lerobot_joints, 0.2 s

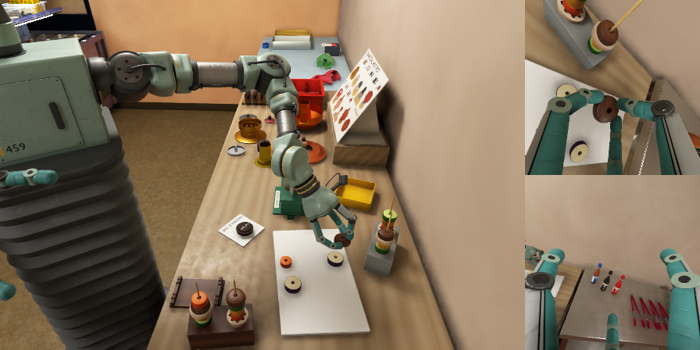R joints 46 20 -23 136 70 -83 140, 500 -5 506, 63 77 -7, 76 -63 -14, 142, tips 0 -82 147, 71 41 147, -71 41 147. L joints 34 85 -64 108 44 -57 -80, 451 586 151, 55 35 -75, 64 40 66, 28, tips 0 16 142, 25 -8 145, -23 -7 144. Torso joints 479. Base. Camera 886 129 764, -73 38 -57, 47 88 -2
{"right_j1.pos": 46.4, "right_j2.pos": 19.8, "right_j3.pos": -22.9, "right_j4.pos": 135.7, "right_j5.pos": 70.2, "right_j6.pos": -83.1, "right_j7.pos": 140.0, "right_grip.pos": 100, "right_thumb_x.pos": 0.0, "right_thumb_y.pos": -81.8, "right_thumb_z.pos": 146.7, "right_index_x.pos": 70.7, "right_index_y.pos": 40.8, "right_index_z.pos": 146.7, "right_middle_x.pos": -70.7, "right_middle_y.pos": 40.8, "right_middle_z.pos": 146.7, "left_j1.pos": 34.3, "left_j2.pos": 85.1, "left_j3.pos": -64.4, "left_j4.pos": 107.9, "left_j5.pos": 43.6, "left_j6.pos": -57.4, "left_j7.pos": -79.6, "left_grip.pos": 20, "left_thumb_x.pos": 0.0, "left_thumb_y.pos": 15.6, "left_thumb_z.pos": 141.7, "left_index_x.pos": 25.2, "left_index_y.pos": -8.2, "left_index_z.pos": 144.5, "left_middle_x.pos": -23.5, "left_middle_y.pos": -6.9, "left_middle_z.pos": 144.4, "t1.pos": 479.3, "forward.pos": 0.0, "left.pos": 0.0, "turn_left.pos": 0.0}

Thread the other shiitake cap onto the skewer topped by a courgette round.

{"right_j1.pos": 46.4, "right_j2.pos": 19.9, "right_j3.pos": -22.9, "right_j4.pos": 135.7, "right_j5.pos": 70.2, "right_j6.pos": -83.1, "right_j7.pos": 140.1, "right_grip.pos": 100, "right_thumb_x.pos": 0.0, "right_thumb_y.pos": -81.8, "right_thumb_z.pos": 146.7, "right_index_x.pos": 70.7, "right_index_y.pos": 40.8, "right_index_z.pos": 146.8, "right_middle_x.pos": -70.7, "right_middle_y.pos": 40.8, "right_middle_z.pos": 146.8, "left_j1.pos": 35.4, "left_j2.pos": 92.9, "left_j3.pos": -63.1, "left_j4.pos": 104.9, "left_j5.pos": 53.6, "left_j6.pos": -50.0, "left_j7.pos": -91.2, "left_grip.pos": 10, "left_thumb_x.pos": 0.0, "left_thumb_y.pos": 15.1, "left_thumb_z.pos": 140.9, "left_index_x.pos": 8.7, "left_index_y.pos": -5.4, "left_index_z.pos": 138.2, "left_middle_x.pos": -7.4, "left_middle_y.pos": -4.4, "left_middle_z.pos": 138.1, "t1.pos": 479.3, "forward.pos": 0.0, "left.pos": 0.2, "turn_left.pos": 0.0}
